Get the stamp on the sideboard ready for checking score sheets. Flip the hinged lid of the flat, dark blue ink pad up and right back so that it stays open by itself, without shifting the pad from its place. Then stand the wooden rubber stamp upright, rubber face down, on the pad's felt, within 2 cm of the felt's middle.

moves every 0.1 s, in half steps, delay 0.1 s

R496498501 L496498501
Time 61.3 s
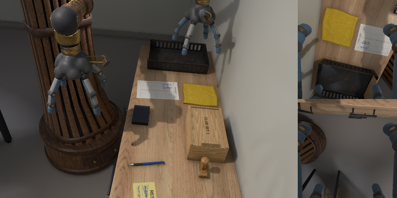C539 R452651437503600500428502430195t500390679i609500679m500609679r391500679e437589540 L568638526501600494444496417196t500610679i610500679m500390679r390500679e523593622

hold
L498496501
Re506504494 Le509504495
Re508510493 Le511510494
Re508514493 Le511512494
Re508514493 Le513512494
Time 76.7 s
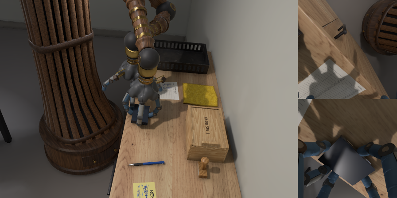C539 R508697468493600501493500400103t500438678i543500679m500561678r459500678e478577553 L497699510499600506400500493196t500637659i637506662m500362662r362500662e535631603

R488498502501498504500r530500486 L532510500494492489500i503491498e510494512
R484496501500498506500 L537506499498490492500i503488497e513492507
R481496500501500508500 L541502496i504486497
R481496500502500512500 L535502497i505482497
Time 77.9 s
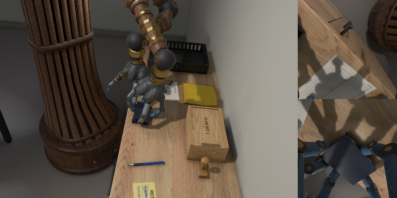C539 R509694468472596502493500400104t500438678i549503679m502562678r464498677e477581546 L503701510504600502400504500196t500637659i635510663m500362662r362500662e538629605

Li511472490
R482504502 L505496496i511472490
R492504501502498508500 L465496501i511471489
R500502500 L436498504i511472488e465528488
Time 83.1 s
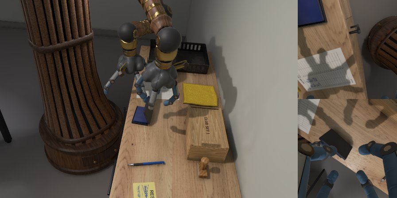C539 R523661450497599515473514405069t500455679i545500679m500544679r456500679e480556526 L501690507511599502412511454196t500637659i638500662m500362662r362500662e530635601

R526446424505518469500t500506498i494500497m500491497r509500497 L543500490502492508500e515486501
R528450422505518469500t500500501i499500500m500499500r501500500 L546508494501496510500
R529454419504518467500t500503499i494500499m500495499r505500499e478476417 L543516497501500510500
R529458419504518467500t500498501i502500502m500504502r496500502e473480416 L530498501500500506500
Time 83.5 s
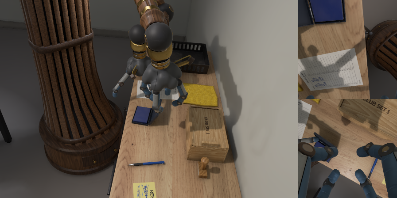C539 R531650433521596518464524410062t500458678i541500678m500540678r461500678e477548511 L510691505506600504414507449196t500637659i638500662m500362662r362500662e533633603

R528458418505518469500r497500501e468488418 L510468505496500501500
R529460419505518469500e467500416 L502438512e519488507
R533460418504518467500e463506417 L509416520495500497500e547456508
R535464420504518467500e459512417 L515406529495500497500e576422514
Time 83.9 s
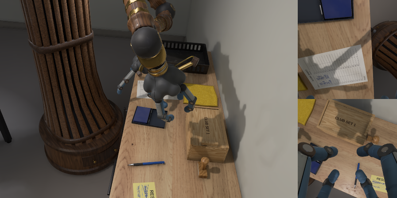C539 R539641415544588517459536416065t500457679i542500679m500542679r458500679e470545494 L514682506504600501414504449196t500637659i638500662m500362662r362500662e538629605

R536470421504518467500e455522418 L517408534495500497500e579414517
R536474428504520467500e459524429 L520410538496500499500e570416522
R532480442504520467500e463526443 L521412540497500499500e569410524
R527486460504516472500 L522412541497500499500e557416528
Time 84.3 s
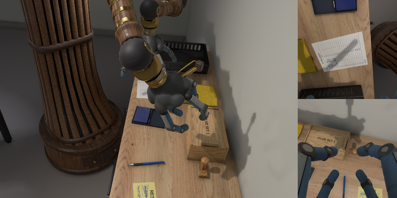C539 R548634398565575512458549424065t500457679i543500679m500543679r458500679e462548480 L518663514506600496414503449196t500637659i638500662m500362662r362500662e554611611

R522492478503514476500 L522412543496500499500e553412534
R514496491501510483500e493526492 L521414546e546420538
L523416547497500499500e532440540
L525416547496500499500e518458543
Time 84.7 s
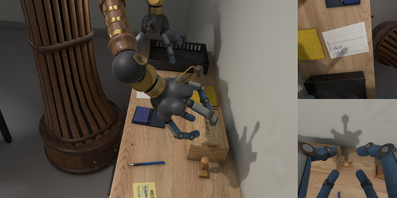C539 R553632392576564507459556428066t500457679i543500679m500543679r458500679e461550479 L523644523507599493414503449196t500637659i638500662m500362662r362500662e564595621

L525418547496500499500e514462544
L519428540497500499500e521440540
L514442531497500499500e526414536
L507464517e520428523
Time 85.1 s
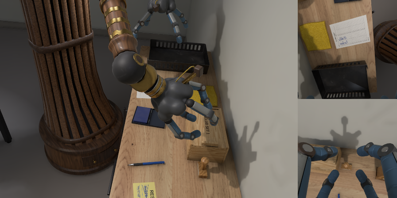C539 R553632393576564507459556428066t500457679i543500679m500543679r458500679e461550479 L528629531508599489414502449196t500637659i638500662m500362662r362500662e566587629

L502486506
hold
hold
hold
